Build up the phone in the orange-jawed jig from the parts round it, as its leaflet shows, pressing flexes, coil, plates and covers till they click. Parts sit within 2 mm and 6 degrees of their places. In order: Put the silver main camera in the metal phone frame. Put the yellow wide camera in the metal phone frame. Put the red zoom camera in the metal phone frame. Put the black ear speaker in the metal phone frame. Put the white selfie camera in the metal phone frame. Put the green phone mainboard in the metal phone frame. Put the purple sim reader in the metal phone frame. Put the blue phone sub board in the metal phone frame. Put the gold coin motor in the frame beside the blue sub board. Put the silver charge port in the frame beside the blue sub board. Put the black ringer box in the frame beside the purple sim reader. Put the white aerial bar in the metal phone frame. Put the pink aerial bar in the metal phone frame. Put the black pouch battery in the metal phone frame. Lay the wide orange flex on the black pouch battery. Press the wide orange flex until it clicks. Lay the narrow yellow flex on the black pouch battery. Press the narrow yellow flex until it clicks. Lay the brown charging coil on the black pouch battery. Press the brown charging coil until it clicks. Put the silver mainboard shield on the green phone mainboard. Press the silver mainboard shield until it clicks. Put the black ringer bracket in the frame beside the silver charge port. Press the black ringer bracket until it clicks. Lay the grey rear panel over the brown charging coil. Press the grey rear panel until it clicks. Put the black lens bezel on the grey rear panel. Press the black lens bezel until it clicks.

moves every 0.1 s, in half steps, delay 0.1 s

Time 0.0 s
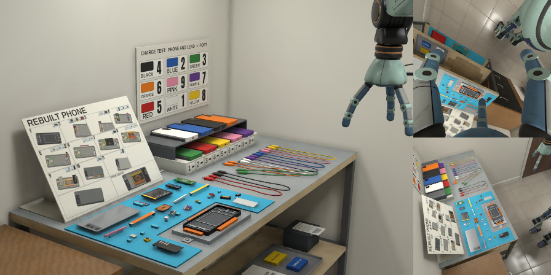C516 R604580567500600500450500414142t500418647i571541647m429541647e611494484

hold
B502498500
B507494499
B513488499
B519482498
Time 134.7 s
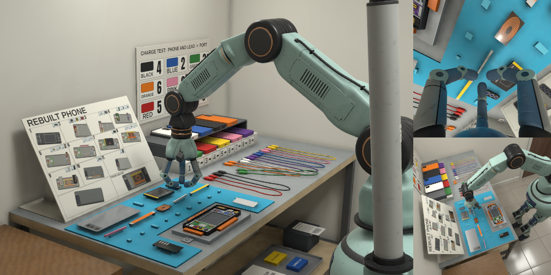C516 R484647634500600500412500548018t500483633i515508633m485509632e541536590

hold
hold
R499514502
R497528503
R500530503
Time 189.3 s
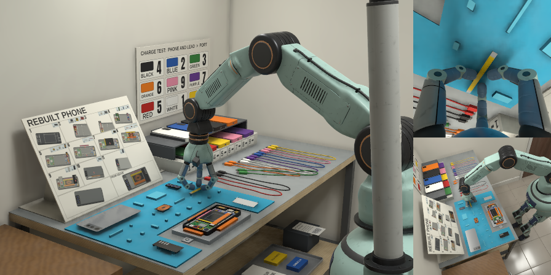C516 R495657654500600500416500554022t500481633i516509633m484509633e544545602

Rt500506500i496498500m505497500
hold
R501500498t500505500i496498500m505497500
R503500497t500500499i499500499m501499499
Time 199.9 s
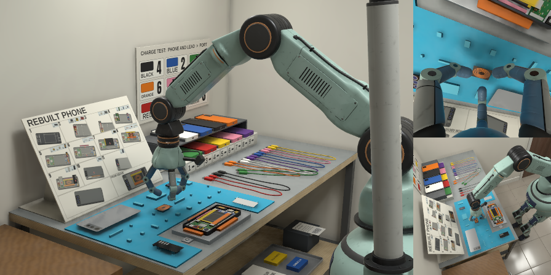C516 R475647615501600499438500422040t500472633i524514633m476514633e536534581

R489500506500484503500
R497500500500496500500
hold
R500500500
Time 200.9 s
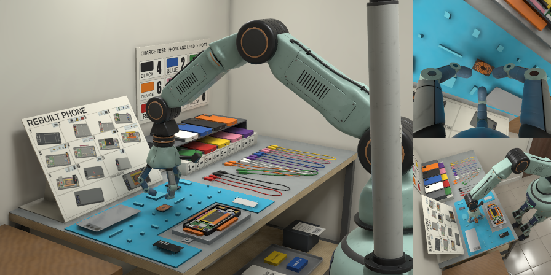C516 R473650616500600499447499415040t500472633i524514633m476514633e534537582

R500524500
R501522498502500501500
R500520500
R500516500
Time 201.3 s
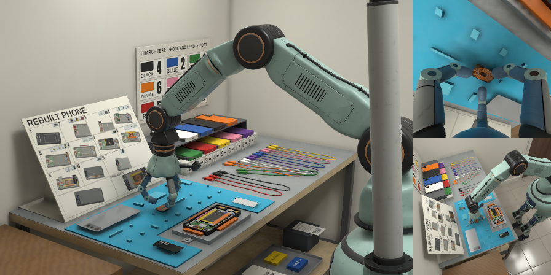C516 R473655616500600500447500415040t500472633i524514633m476514633e533539583

R500510500
R500504500
hold
Rt500506500i496497500m504497500
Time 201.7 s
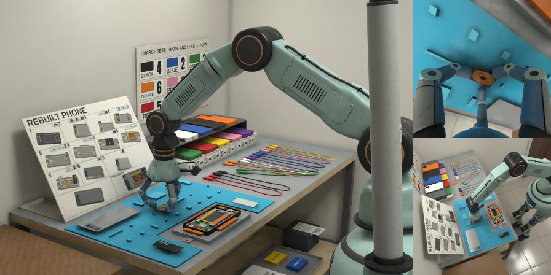C516 R473657616500600500447500415040t500472633i524514633m476514633e533540583

hold
Ri496497500m504497500
Rt500503500i495498500m505498500
Rt500503500i495498500m505498500
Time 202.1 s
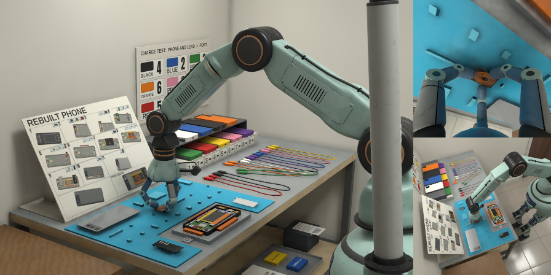C516 R473657616499600500447500415029t500478633i520511633m480511633e533540583

Rt500499499i499500499m501500499
Ri498499498m502499498
Rt500501499i496498498m504498498
hold
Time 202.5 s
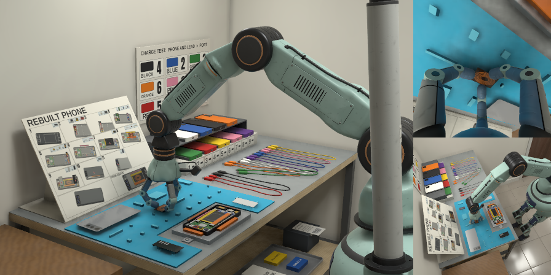C516 R473657616500600500447500415028t500477632i519510632m481510633e533540583

hold
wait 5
R500498500
R500484500
R505472497
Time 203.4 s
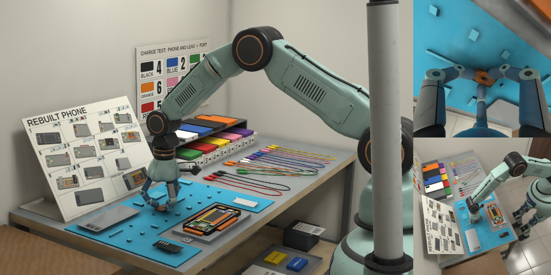C516 R473655616500600500447500415027t500478633i519510633m481510633e533539583

R526470485
R550476472
R568486464
R579496457
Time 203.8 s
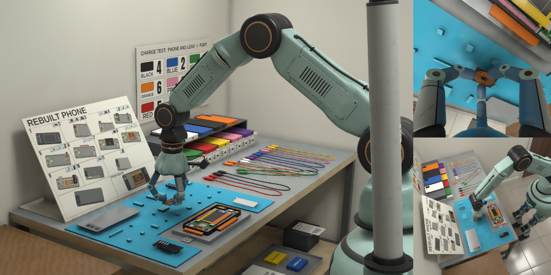C516 R482650610499600500447500415027t500478633i519510633m481509633e539529579

R582500454
R580500456500498500500
R578500459
R570500462498498499500
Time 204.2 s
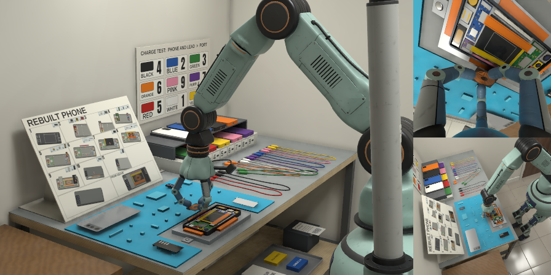C516 R500650601498600501447500415027t500478633i519510633m481509633e548518575

R550506472
R533512481
R515510492
hold
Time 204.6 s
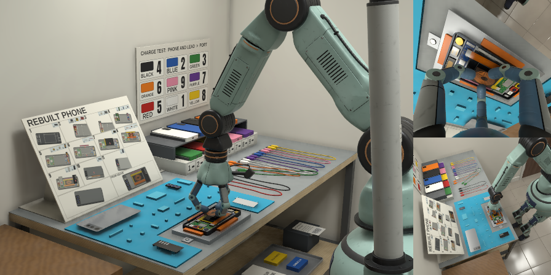C516 R509652597499600500448499415027t500478633i519510633m481509633e550516573

R500500500
hold
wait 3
R500506500
R500510500498500499500
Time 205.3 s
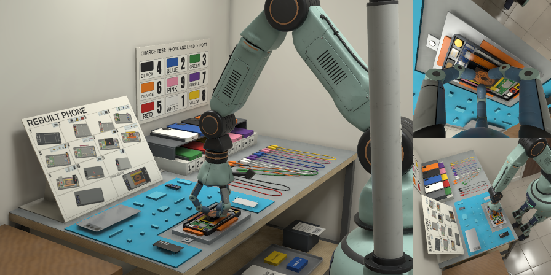C516 R509653596499600500448499415027t500478633i519510633m481509633e550516574

R500508500
R500506500
hold
hold
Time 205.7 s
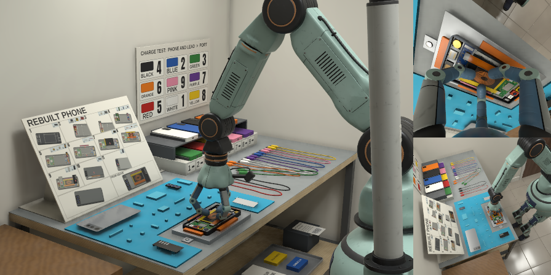C516 R509654596500600499448499415027t500478633i519510633m481509633e549517574

hold
Rt500500499i498500499m502500499
Rt500496500i502503500m498503500
Rt500492500i507505500m493506500
Rt500490501i508506500m491506500
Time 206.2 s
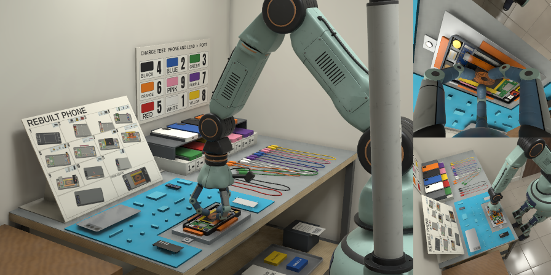C516 R509654596500600499448499415032t500475633i521511632m480511632e549517574

Rt500494500i508505500m491505500
Ri506504500m494504500
Rm496503501
hold
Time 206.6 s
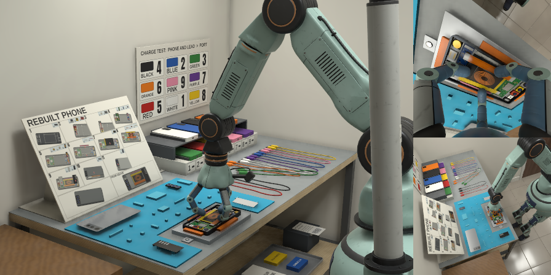C516 R509654596500600499448499415049t500468633i529517632m471517632e549517574

hold
Ri499500501
R500498500i498499501m499500501
R500494500
R500492500m501499500
R500492500m502499500
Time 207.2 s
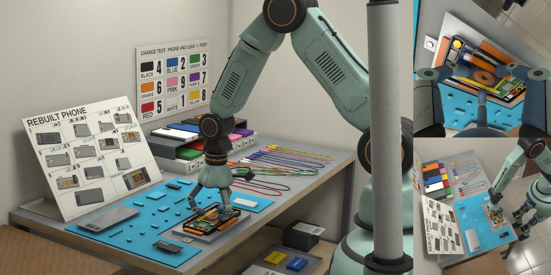C516 R509653596500600499448499415049t500469633i528516633m470517633e550517574

R498494499t500504500i496498500m506497500
R497498497
R497502495i495497500
R497502495t500504500i495497499m505497499
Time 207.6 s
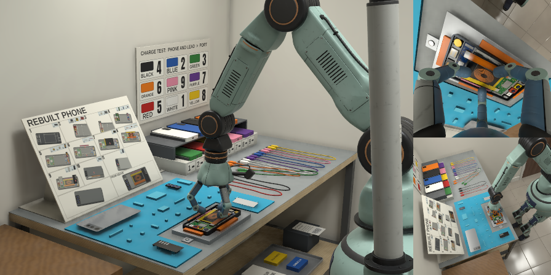C516 R508652596500600499448499415040t500472633i524514633m475514633e550516573

Rt500503499i498498498m503498498
Rt500507497i493496495m508495495
Rt500501499i498499499m502499499
Rt500504498i492496497m507496497
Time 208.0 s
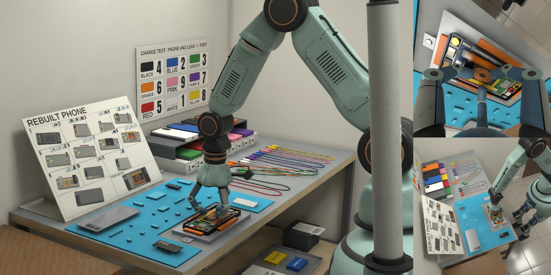C516 R508652595500600499448499415028t500478631i519511630m481511630e550516573

Rt500499501i500500501m500500501
Rt500505498i494496497m507496497
Rt500498502i504502503m496502503
Rt500498502
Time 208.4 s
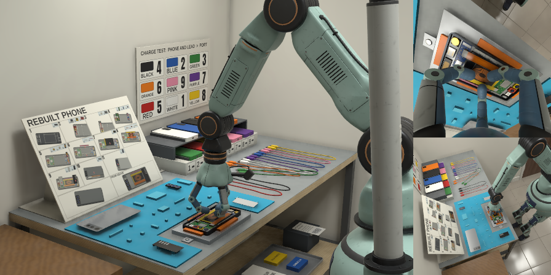C516 R508652595500600499448499415020t500480630i515508629m486508629e550516573

hold
hold
R501502498501502498500t500506501i496498501m505497501
R500502497t500506500i492495500m509495500
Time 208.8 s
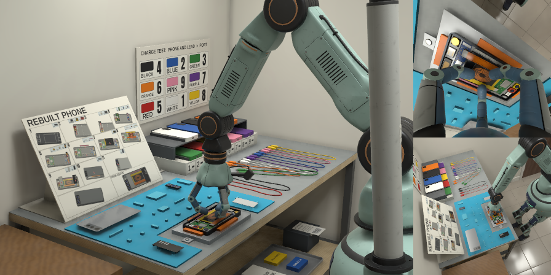C516 R508652596500600499448499415029t500477633i519511632m480511632e549516573

R498500499500504500500t500505500i496498500m504498500
R500500500502506501500t500504500i495497500m505498500
R500500500502506501500t500504500
R498500499500506500500t500501500i499500500m501500500
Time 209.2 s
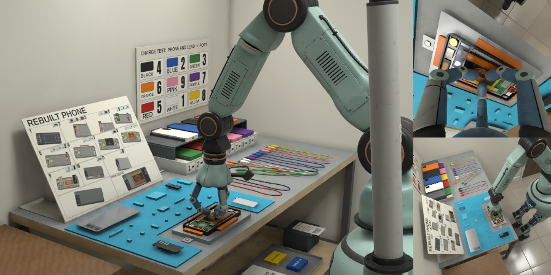C516 R508652595500600500444500417012t500485633i512507633m488507633e549516573

R498500499500506500500t500503498i495497497m505497497
R500502500500504500500t500500499i499500499m501499499
R500504500t500503498i495497497m505497497
R500506500t500506497i492495495m508495495
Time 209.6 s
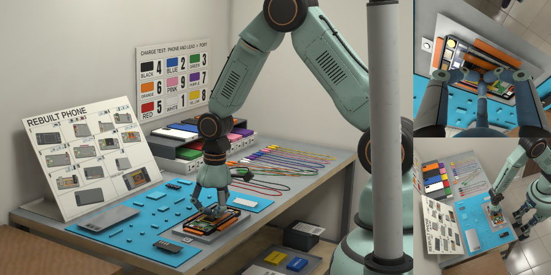C516 R508653595500600500442500419008t500487632i510506631m491506631e549517573

R500506500t500507496i491495494m509495494
Rt500498502i503503502m496502502
R500502500500496500500i505504503m495503503
R500500500500492500500
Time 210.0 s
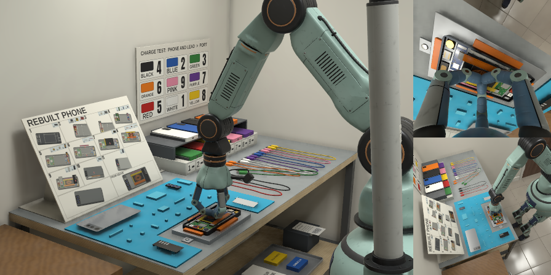C516 R508654595500600500442500418003t500489631i507504630m492504631e549517573

R500500500500490500500
R500500500500488500500m499501501
R500500500500490500500t500500501i500500501
R500502500500490500500
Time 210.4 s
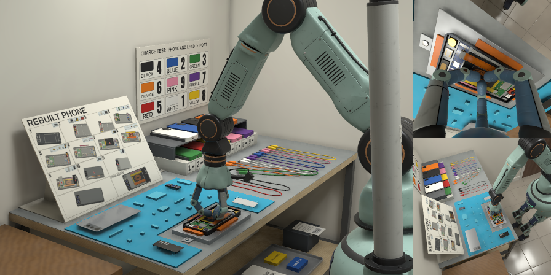C516 R508654595500600500449500414008t500488632i511506632m490506632e549517573

hold
R500500500m499501501
R500498500
R500494500
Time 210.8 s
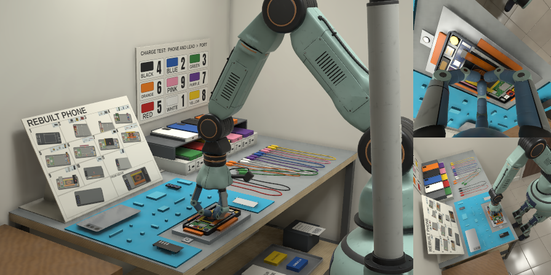C516 R508653595500600500452500412009t500488633i510506633m489506633e549517573

R500494500
hold
hold
Rt500505500i496497500m505497500
hold
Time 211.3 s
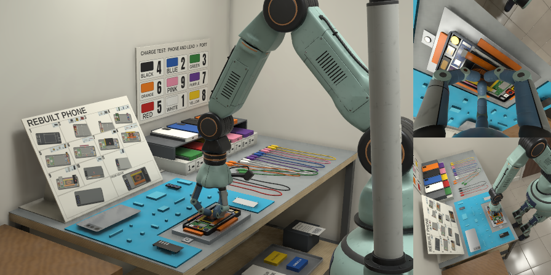C516 R508653595500600500452500412009t500488633i510506633m489506633e549516573

R502500501t500505500i495497500m505497500
Rm503498499
Rt500503498i496498497m504498497
Rt500503498i496498497m505497497
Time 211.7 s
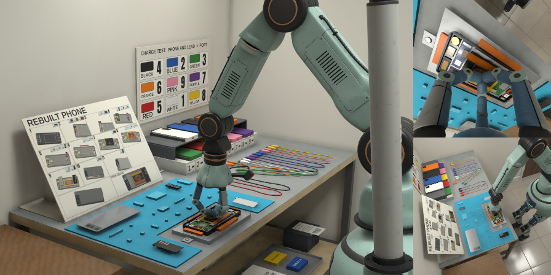C516 R508653595500600500452500412000t500492633i507504633m493504633e549516573

R500502503
R500504503t500503498
R500506500
R500508500m504498497
R500510500
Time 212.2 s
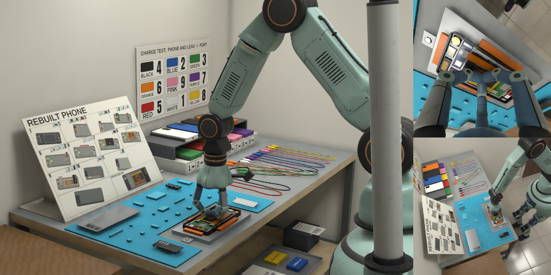C516 R508653595500600500452500412000t500493633i507504633m494504633e549517573

R500514500t500505497i493496495m506496495
R500516500t500510493i487493489m513493489
Rt500514490i482489484m518490484
R501516498
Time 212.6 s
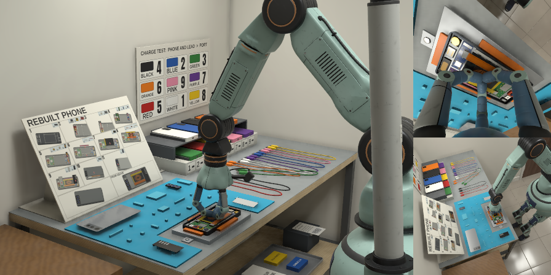C516 R508654596499600500452500412000t500494631i506504631m494504631e548517574

Ri483490486
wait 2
R501496498
R504480501t500512492i484491487m516490486
R508468512501502498500t500503495i492495492m508495491
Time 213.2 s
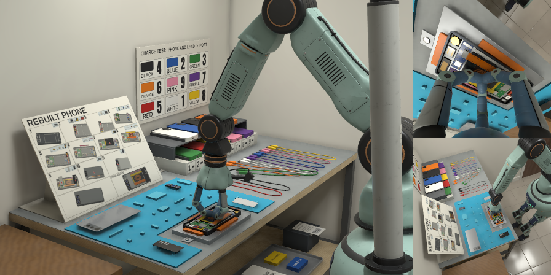C516 R508653595500600500452500412000t500494632i506503632m494503632e550516573

R517466523t500488501i508505499m492504499
R525480538501502498500t500477501i520511501m480511501
R532492549501504498500t500478503i520512503m480512502
R535498554t500486501i514508502
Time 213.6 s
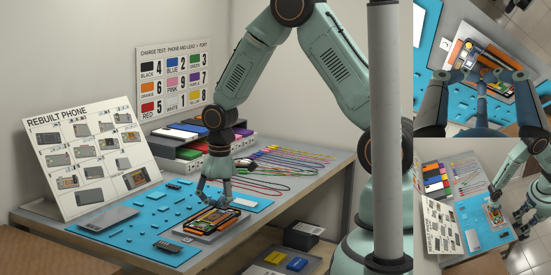C516 R512648602500600501450501413025t500478633i517510632m483509632e555513575

R537500555503502497500t500495500
R537500553504504498500
R535500551504504498500
R535500551503504497500
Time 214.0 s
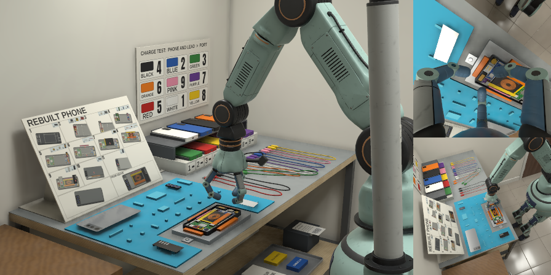C516 R520647614501600503448503415045t500469633i526515633m473515633e558514580

R535500551
R530500545503504500500
R524502537
R519504527501502498500
